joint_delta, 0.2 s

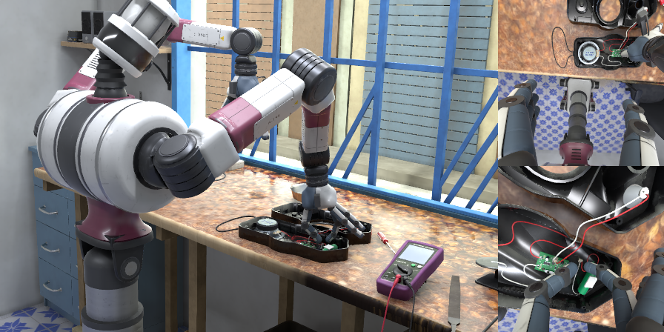R joints 123 11 25 91 -54 -44 103, 567 -194 1015, 9 -13 -99, 56 -81 16, 9, tips 0 -14 145, 23 102 129, 0 12 147, -23 99 133. L joints 136 11 66 87 136 83 -27, 460 8 1289, 0 0 -100, 0 -100 0, 126, tips 0 76 145, 23 -74 147, 0 -74 147, -23 -74 147. Torso joints 316. Camera -713 -1167 1591, 69 68 -23, 71 -71 2

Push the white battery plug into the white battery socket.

R494496496498502506510501t500500500i500500500m500500500r500502498 L500499500500500500500500
